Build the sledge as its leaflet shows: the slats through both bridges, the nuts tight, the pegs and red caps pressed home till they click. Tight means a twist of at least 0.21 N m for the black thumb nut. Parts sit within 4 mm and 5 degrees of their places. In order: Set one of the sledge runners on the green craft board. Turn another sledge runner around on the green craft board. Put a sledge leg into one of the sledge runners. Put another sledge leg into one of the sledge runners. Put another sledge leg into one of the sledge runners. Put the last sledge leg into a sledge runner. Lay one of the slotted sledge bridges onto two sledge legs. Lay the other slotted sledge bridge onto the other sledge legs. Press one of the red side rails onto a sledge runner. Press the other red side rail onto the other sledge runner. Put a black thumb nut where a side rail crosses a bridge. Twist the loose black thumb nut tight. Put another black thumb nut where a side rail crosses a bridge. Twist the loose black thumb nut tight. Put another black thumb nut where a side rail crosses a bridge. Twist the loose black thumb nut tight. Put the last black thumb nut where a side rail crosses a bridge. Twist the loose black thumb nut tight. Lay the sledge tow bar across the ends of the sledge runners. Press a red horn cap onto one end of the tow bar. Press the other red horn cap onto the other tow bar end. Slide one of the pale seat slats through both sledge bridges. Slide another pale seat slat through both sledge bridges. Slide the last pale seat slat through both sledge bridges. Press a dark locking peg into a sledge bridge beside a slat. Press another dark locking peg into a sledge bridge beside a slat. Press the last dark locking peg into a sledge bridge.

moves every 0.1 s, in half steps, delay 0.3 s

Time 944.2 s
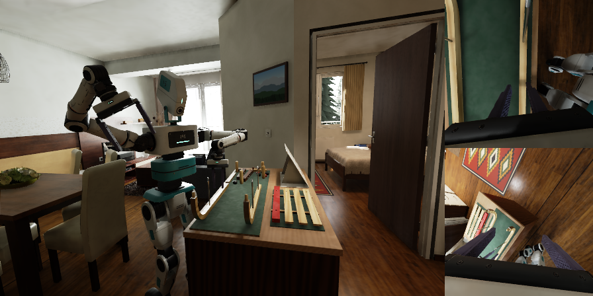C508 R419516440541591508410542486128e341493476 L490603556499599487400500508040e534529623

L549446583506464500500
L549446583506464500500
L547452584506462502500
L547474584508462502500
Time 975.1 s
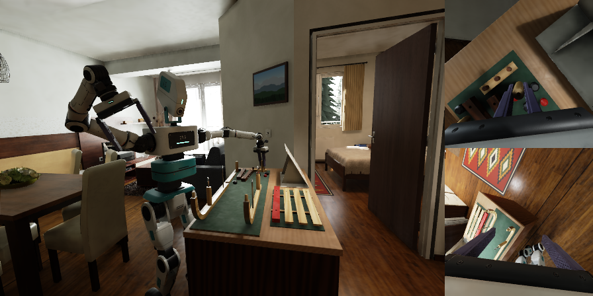C508 R419516440541591508410541486128e341493476 L585604693512599511569500428026e503527690

L476462398499514502500
L476464398499516502500
L474464397499514502500
L474462397499514502500
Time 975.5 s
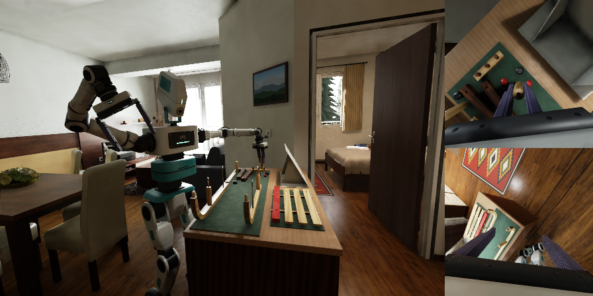C508 R419516440541591508410541486128e341493476 L580592670514599510561500421026e501528691

L476462398499514502500
L476462398499514502500
L474462397499514502500
L476462398497514501500
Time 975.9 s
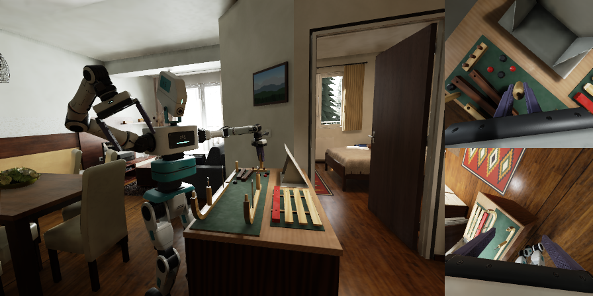C508 R419516440541591508410541486128e341493476 L575584651514599509553500415026e505527688

L476462398497514501500
L475462400500514500500e542480446
L475462400500514500500e542476442
L476462398500512500500e542478436
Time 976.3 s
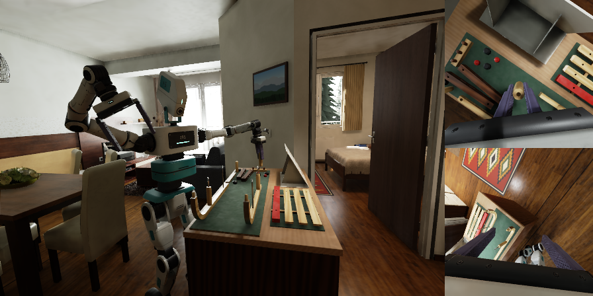C508 R419516440541591508410541486128e341493476 L569575625515599507543500410026e516525677

L475464400500512500500e539478431
L475462400497514501500e533472429
L475464400497514501500e531476422
L476466398500514500500e527474416
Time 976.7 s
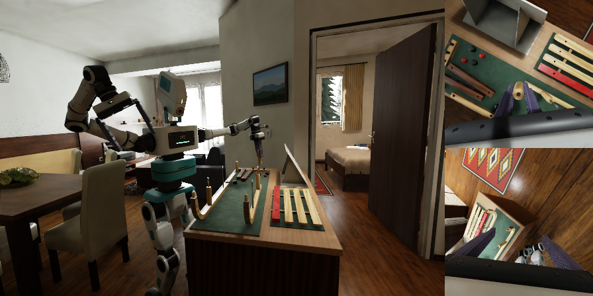C508 R419517440541591508410541486128e341493476 L564567605515599506535500406026e523521667

L475480393500514500500
L474490391498516499500
L473496393498516499500e508474416
L475500393498514499500e502472415
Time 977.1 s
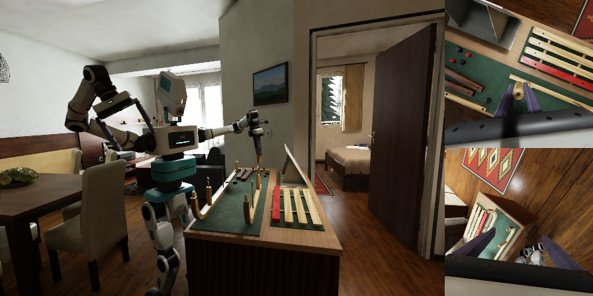C508 R419516440541591508410541486128e341493476 L558559583515599504525500403026e530515650

L475498393498514499500e498478409
L473500393498514499500
L474500391498514499500
L474500391498516499500
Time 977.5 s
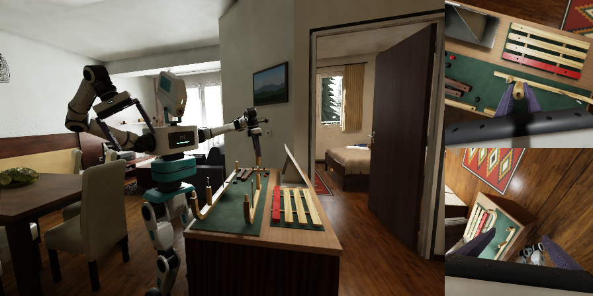C508 R419516440541591508410541486128e341493476 L553558559516599502514500401026e532510630

L473500393499516497500
L475500393499514497500
L475500393498514499500
L476500398498514499500
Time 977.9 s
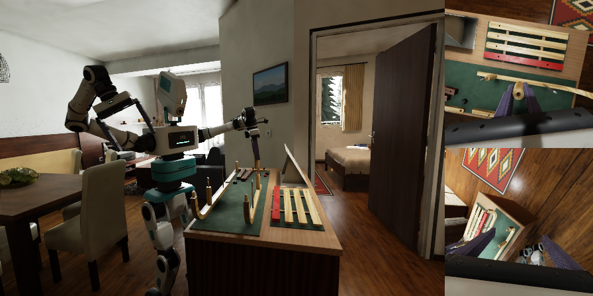C508 R419516440541591508410541486128e341493476 L546558532515599501501500400026e527507602

L483500421499512497500
L489500448499508497500
L496498473
L500498487
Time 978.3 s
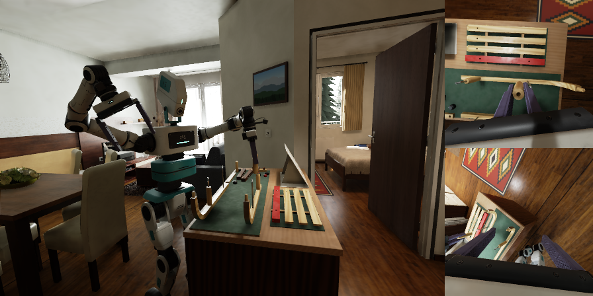C508 R419516440541591508410541486128e341493476 L541558512515599499492500400026e518507585

hold
hold
hold
hold
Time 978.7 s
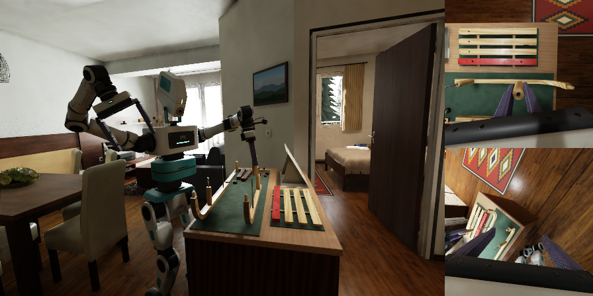C508 R419516440541591508410541486128e341493476 L539558504516599498488500401026e512507577

hold
L491508501
L482516503
L482520503499500502500
L485518501
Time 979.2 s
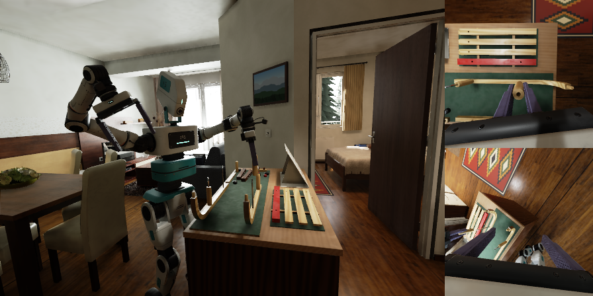C508 R419516440541591508410541486128e341493476 L539558504516599498488500401026e512507577

L492516499
L498516499
L500510500
hold
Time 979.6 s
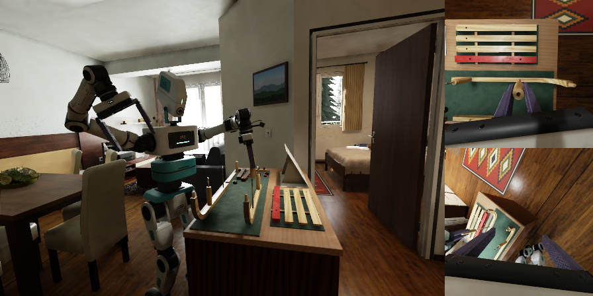C508 R419516440541591508410542486128e341493476 L536562504516599498488500401026e515509579

hold
L500518500
L500540500
L500562500
